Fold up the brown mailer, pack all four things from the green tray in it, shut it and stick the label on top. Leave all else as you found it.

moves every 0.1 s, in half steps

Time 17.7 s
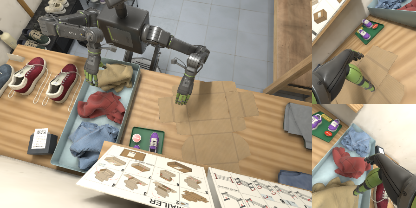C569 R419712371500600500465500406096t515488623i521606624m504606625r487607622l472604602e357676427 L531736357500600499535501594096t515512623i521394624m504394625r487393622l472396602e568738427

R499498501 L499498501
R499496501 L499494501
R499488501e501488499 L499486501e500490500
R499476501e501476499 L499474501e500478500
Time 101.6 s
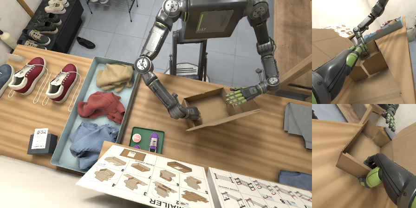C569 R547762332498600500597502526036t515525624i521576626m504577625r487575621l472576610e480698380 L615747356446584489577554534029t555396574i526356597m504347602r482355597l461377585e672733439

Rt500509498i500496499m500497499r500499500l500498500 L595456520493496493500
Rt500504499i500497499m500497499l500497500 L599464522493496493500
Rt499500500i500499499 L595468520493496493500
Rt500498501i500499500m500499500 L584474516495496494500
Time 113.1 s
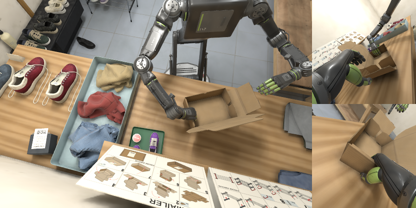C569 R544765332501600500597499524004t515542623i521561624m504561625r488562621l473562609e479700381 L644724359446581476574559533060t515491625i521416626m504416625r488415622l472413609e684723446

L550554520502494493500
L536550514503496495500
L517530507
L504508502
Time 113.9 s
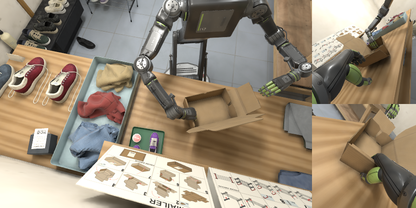C569 R544765332501600500597499524004t515542623i521561624m504561625r488562621l473562609e479700381 L655737363451584476575555537060t515491625i521416626m504416625r488415622l472413609e683724451

L476548497497498505500
L461540492495498507500
L447520488495500510500
L439498485495502510500
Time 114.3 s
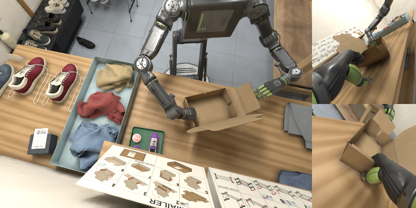C569 R544765332501600500597499524004t515542623i521561624m504561625r488562621l473562609e479700381 L646745360446579473571561536060t515491625i521416626m504416625r488415622l472413609e676730451

L437488483495504510500
L436488482495506510500
L434490483497508508500e482512476
L436488482497510505500
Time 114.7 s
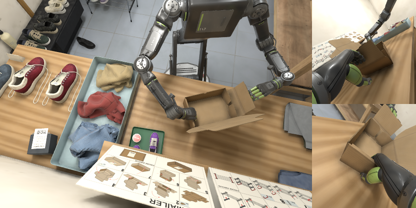C569 R544765332501600500597499524004t515542623i521561624m504561625r488562621l473562609e479700381 L632743357439575474568566531060t515491625i521416626m504416625r488415622l472413609e672734447

L437486481497512503500
L437484481499512501500
L446488484500512500500
L453494486500512500500
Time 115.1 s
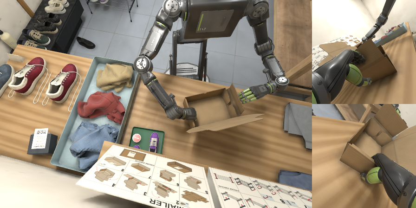C569 R544765332501600500597499524004t515542623i521561624m504561625r488562621l473562609e479700381 L620741353436574479570567524060t515491625i521416626m504416625r488415622l472413609e668735439

L458502489
L464508492
L468516494
L468524494i501499500
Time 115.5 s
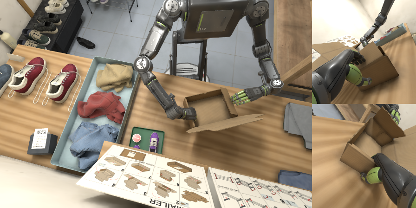C569 R544765332501600500597499524004t515542623i521561624m504561625r488562621l473562609e479700381 L612743351436574480570568522060t515491625i521416625m504416625r488415622l472413609e664736435

L469522495
L472516495
L482512497
L492506499i499500500m500499501
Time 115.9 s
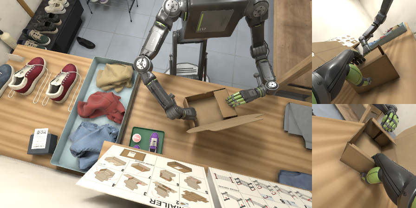C569 R544765332501600500597499524004t515542623i521561624m504561625r488562621l473562609e479700381 L608746350435573479570568522061t515491625i522415625m504415625r488415622l472413609e661738434

hold
Lm500500501
L497502500502502496500t500495500m500500501r500506500l500505500
L490504495505502488500t500498500i500501500m500501500r500505500
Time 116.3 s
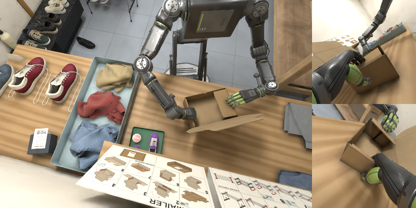C569 R544765332501600500597499524004t515542623i521561624m504561625r488562621l473562609e479700381 L608746349436575481571566522059t515489625i521415625m504414626r488418622l472417610e661738434

L484506490507500478500t501494500i500504500m500503500
L479510489509500468500
L479514489512502462500t500494499i500505500m500503500r500501500l500502500
L485516492511502461500t500495499i500505500m500504500l500503500
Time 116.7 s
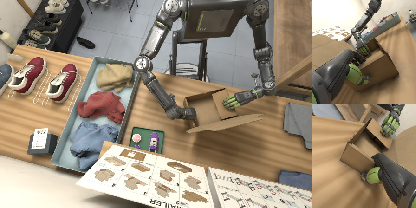C569 R544765332501600500597499524004t515542623i521561624m504561625r488562621l473562609e479700381 L605748347452587486583550525052t515484625i521419625m504417625r488420622l472419609e664735428

L492518497511500461500t500495500i500505500m500504500l500504500
L494520500511498461500t500496500i500505500m500504500r500501500l500504500
L497524500512500462500t500495500i500505500m500504500l500504500
L494528500511500464500t500495499m500504499l500504500
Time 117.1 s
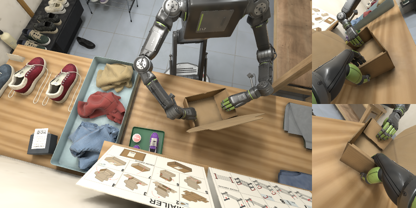C569 R544765332501600500597499524004t515542623i521561624m504561625r488562621l473562609e479700381 L604754347482598495594519528041t515479624i521424625m504422625r488421622l472424609e665730420

L494530500511500467500i500505499m500504499r500501500l500503500
L496526501509500471500t500496500i500505500m500504500l500503500
L497520500506500479500t500495499r500501500
L497512500502500487500t500493499i500504500m500502500r500501500l500502500
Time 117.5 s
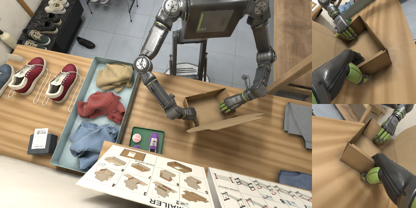C569 R544765332501600500597499524004t515542623i521561624m504561625r488562621l473562609e479700381 L604759347501600500596499528035t515476624i521427625m504426625r488422622l472428609e663728414

Lt500492499i500506499m500503500r500502500l500503500
Lt500495500i500504500m500503500
Rt505525488m500494498l500498499 Lt500498500i500502500m500502500
Lt500499500i500499500
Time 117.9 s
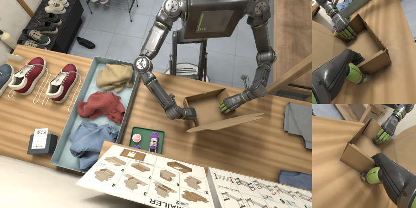C569 R544765332501600500597499524004t515542623i521561624m504561625r488562621l473562609e479700381 L604760347502600501596498529031t515475624i521430625m504428625r488424622l472430609e663728413

Lt501494499i500502500r500501500
L499500501t501485496i500506498m500503499r500502499
L500500503500500500500t501484496i500507498r500503499
L500500503t501483495i500509498m500505499l500502500
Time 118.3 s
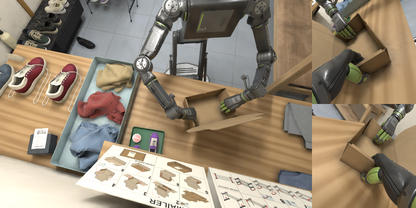C569 R544765332501600500597499525004t515542623i521561624m504561625r488562621l473562609e479700381 L605760347503600501596497529027t515473623i521431624m504430624r488426621l472430609e663728414

L499498501500500500500t502484496
L500500503t502484495i500509498m500505499r500502500
L501500501501500499500t502482495i499510498m500506499l500501500
L503500503t502481495i499511498l500501500
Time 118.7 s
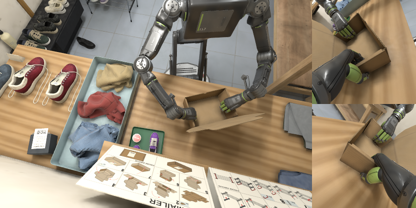C569 R544765332501600500597499525004t515542623i521561624m504561625r488562621l473562609e479700381 L605760347503600501596496529025t515471623i521431625m504430625r488428621l472432609e663728414

L503502503500500497500t502481494i499512497m500507498r500502500
L503502503t502480494i500514497m500508498l500502500
L505504503t503479493i500515496m500509497r500502500
L505504503500502497500
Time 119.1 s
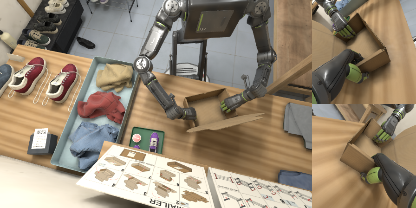C569 R544765332501600500597499525004t515542623i521561624m504561625r488562621l473562609e479700381 L605760347504600501596496529024t515470623i521432625m504430625r488429621l472434609e664728414

L507504505502500496500t503477492i499515496r500502500l500502500
L508504503t503477491i499516495m501510497r500502500
L508506503
L508506503502500496500t503478491i500516495r500503500
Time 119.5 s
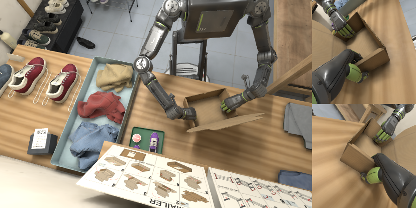C569 R544765332501600500597499525004t515542623i521561624m504561625r488562621l473562609e479700381 L606760348505600501596495528018t515466622i520434624m504433624r488431621l472435609e664727414

L507504505
hold
Lt502479493i499515496m500509498r500502500l501504499
Li499515496r500503500l500503499
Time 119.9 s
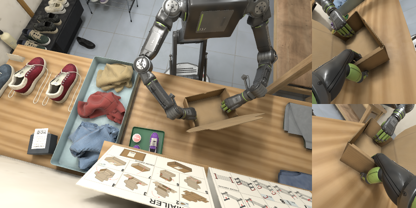C569 R544765332501600500597499525004t515542623i521561624m504561625r488562621l473562609e479700381 L607760348506600502596494528014t516464622i521436624m505435624r488433621l472436609e664727413

hold
Lt503479492i500514496m500508498r500502500l500501500
L500500503498500504500i500513496m500508498r500502500
L500496503498500510500r500502500
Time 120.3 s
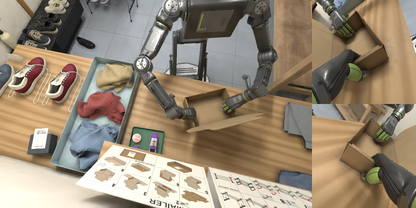C569 R544765332501600500597499525004t515542623i521561624m504561625r488562621l473562609e479700381 L608760348505600501596495529005t516460622i521441624m504440624r488437621l472438609e665727414

L499496501498502510500t502481492i499512496m500507498r500502500l500501500
Li499513495r500502500
L496496501499500501500t503480491i499514495m500508497r500502499
Rt505525487l501499500 Lt503479491i500514495r500502499
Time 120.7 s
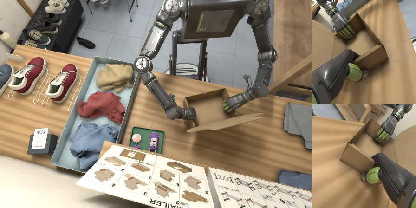C569 R544765332501600500597499525004t515542623i521561624m504561625r488562621l473562609e479700381 L608760348502600500596498528004t515461622i520442624m504441624r488439620l472439609e665728415

hold
hold
L499498501
L499500501498500507500t502484494i499510496m501506497
L499502501496500514500t501489496i499508497m501505498r500500501
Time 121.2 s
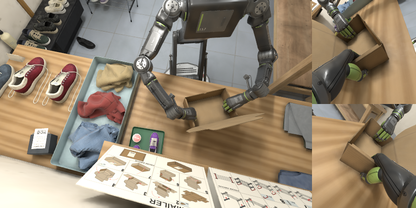C569 R544765332501600500597499525003t515542623i521561624m504561625r488562621l473562609e479700381 L608760348500600500596500528004t516461622i521442625m504441624r488439620l472439609e665728416

L499506501493500519500t501492498i500506498m500504498r500499501
L499514501494500521500t501494499i500505499
L497522503496500517500t500495499i500504499m500503499r500501500
L497526503496500511500t501495499i500502500m500501500
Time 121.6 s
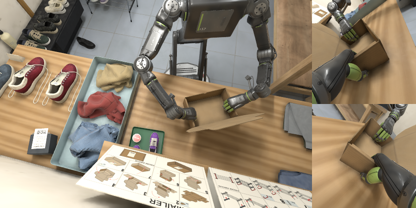C569 R544765332501600500597499524003t515542623i521561624m504561625r488562621l473562609e479700381 L607762348486599496595514528006t515464624i521443624m504442623r488439621l472439609e666730421

L497526503498500507500t501495498i500501499
L498530504t501492498m500499501
hold
Lt500492498
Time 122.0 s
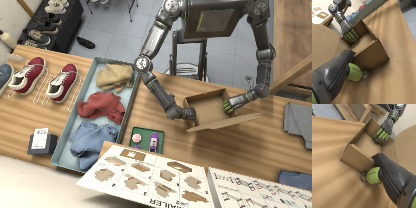C569 R544765332501600500597499524003t515542623i521561624m504561625r488562621l473562609e479700381 L607763347484599494595517527008t515466624i521444624m504442624r488440621l472439609e666731422

hold
hold
R498510504501502501500t502513495i500493498m500497499r500499500l500499500 L501522504506500492500t501485495i500504499m500501499r500501500
R500508506501504501500t500499500i500499500m500499500r500499500l500499500 L500518503510500484500t503475490i499509497m500504498r500502499
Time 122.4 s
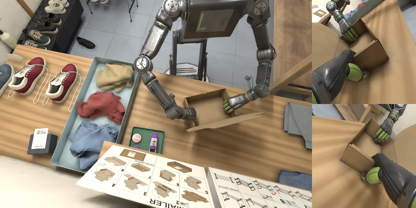C569 R544765332501600500597499524004t515542623i521561624m504561625r488562621l473562609e479700381 L607763348489599495595512527006t515463623i521443624m504442624r488440621l472439609e666730421

R501506507501504501500t500498500i500502500m500502500r500502500l500502500 L497512503510498481500t503473488i499511496m500505498r500503499
R502500509503504500500t500497500i500505500m500505500r500505500l500503500 L497508503508498479500t503474488i499513495m500506498
R502492509t501497499i500506500m500506500l500505500 L497506503
R501480507r500501500l500503500 L500506503503500495500
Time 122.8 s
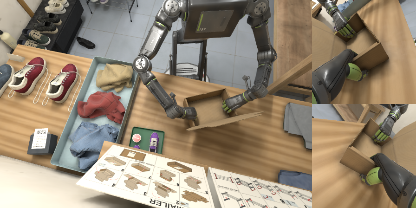C569 R545764333501600501598499521014t514537623i521565624m504566625r488567621l473566609e478700382 L607763348499600499596501528004t515463623i520444624m504443624r488442621l472439609e665729417

R501462504t501499500i500499500m500499500r500498500 Lt504473487r500501500
R500448503i500496500 Ll500501500
R500434503499502499500t500495501i500497500m500498500r500499500
R496418504500502497500
